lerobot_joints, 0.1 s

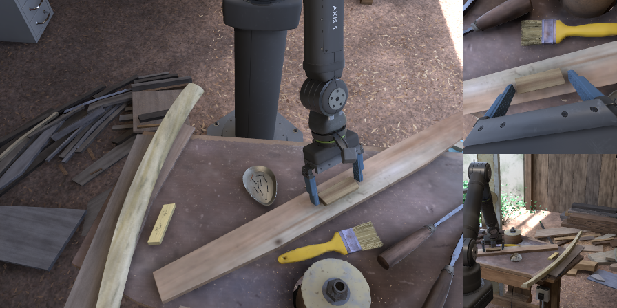R joints -16 54 95 -110 -9 -86, 592 195 37, 40 27 -88, 56 -83 0, 110. Camera 1040 13 795, -56 -6 -82, -9 100 -1
{"j1.pos": -15.6, "j2.pos": 54.0, "j3.pos": 95.2, "j4.pos": -110.2, "j5.pos": -9.3, "j6.pos": -86.2, "grip.pos": 100}

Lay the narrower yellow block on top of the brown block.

{"j1.pos": -15.6, "j2.pos": 53.9, "j3.pos": 95.3, "j4.pos": -110.5, "j5.pos": -9.3, "j6.pos": -85.9, "grip.pos": 100}
